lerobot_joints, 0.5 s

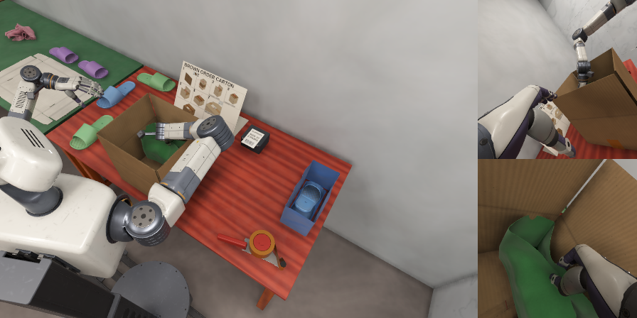R joints 94 22 -124 92 48 -43 83, 609 -55 153, 0 0 -100, 97 25 0, 0, tips 19 42 122, 21 55 127, 7 48 126, -13 47 122, -28 49 109. L joints 54 37 -19 61 112 -93 -69, 619 262 362, 8 -56 -82, -11 82 -57, 96, tips 15 12 123, 21 -105 125, 4 -107 126, -12 -106 122, -28 -104 102. Torso joints 791. Base. Camera -180 -479 1200, 58 6 -81, 15 -99 3
{"right_j1.pos": 93.9, "right_j2.pos": 21.8, "right_j3.pos": -124.3, "right_j4.pos": 91.6, "right_j5.pos": 48.1, "right_j6.pos": -42.8, "right_j7.pos": 83.4, "right_grip.pos": 0, "right_thumb_x.pos": 19.3, "right_thumb_y.pos": 42.1, "right_thumb_z.pos": 122.1, "right_index_x.pos": 21.2, "right_index_y.pos": 55.1, "right_index_z.pos": 126.9, "right_middle_x.pos": 7.0, "right_middle_y.pos": 48.3, "right_middle_z.pos": 125.6, "right_ring_x.pos": -12.9, "right_ring_y.pos": 47.4, "right_ring_z.pos": 121.8, "right_little_x.pos": -28.0, "right_little_y.pos": 49.3, "right_little_z.pos": 109.4, "left_j1.pos": 54.3, "left_j2.pos": 37.5, "left_j3.pos": -19.4, "left_j4.pos": 61.4, "left_j5.pos": 111.5, "left_j6.pos": -92.6, "left_j7.pos": -69.5, "left_grip.pos": 100, "left_thumb_x.pos": 15.1, "left_thumb_y.pos": 12.1, "left_thumb_z.pos": 123.1, "left_index_x.pos": 20.9, "left_index_y.pos": -104.7, "left_index_z.pos": 124.6, "left_middle_x.pos": 3.9, "left_middle_y.pos": -106.5, "left_middle_z.pos": 125.8, "left_ring_x.pos": -12.3, "left_ring_y.pos": -106.4, "left_ring_z.pos": 122.0, "left_little_x.pos": -28.5, "left_little_y.pos": -104.3, "left_little_z.pos": 102.2, "t1.pos": 790.7, "forward.pos": 0.0, "left.pos": 0.0, "turn_left.pos": 0.0}

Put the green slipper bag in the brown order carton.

{"right_j1.pos": 89.2, "right_j2.pos": 20.5, "right_j3.pos": -125.0, "right_j4.pos": 88.2, "right_j5.pos": 43.3, "right_j6.pos": -41.1, "right_j7.pos": 86.1, "right_grip.pos": 0, "right_thumb_x.pos": 16.8, "right_thumb_y.pos": 45.1, "right_thumb_z.pos": 119.1, "right_index_x.pos": 20.7, "right_index_y.pos": 52.7, "right_index_z.pos": 123.9, "right_middle_x.pos": 4.0, "right_middle_y.pos": 55.8, "right_middle_z.pos": 124.6, "right_ring_x.pos": -13.9, "right_ring_y.pos": 61.4, "right_ring_z.pos": 122.8, "right_little_x.pos": -30.0, "right_little_y.pos": 61.3, "right_little_z.pos": 110.9, "left_j1.pos": 54.5, "left_j2.pos": 37.4, "left_j3.pos": -19.4, "left_j4.pos": 61.3, "left_j5.pos": 111.5, "left_j6.pos": -92.7, "left_j7.pos": -69.3, "left_grip.pos": 100, "left_thumb_x.pos": 15.5, "left_thumb_y.pos": 11.5, "left_thumb_z.pos": 122.9, "left_index_x.pos": 21.0, "left_index_y.pos": -105.3, "left_index_z.pos": 124.5, "left_middle_x.pos": 3.9, "left_middle_y.pos": -106.6, "left_middle_z.pos": 125.0, "left_ring_x.pos": -12.2, "left_ring_y.pos": -105.8, "left_ring_z.pos": 121.5, "left_little_x.pos": -28.6, "left_little_y.pos": -104.4, "left_little_z.pos": 102.1, "t1.pos": 789.6, "forward.pos": 0.1, "left.pos": 0.2, "turn_left.pos": 0.0}
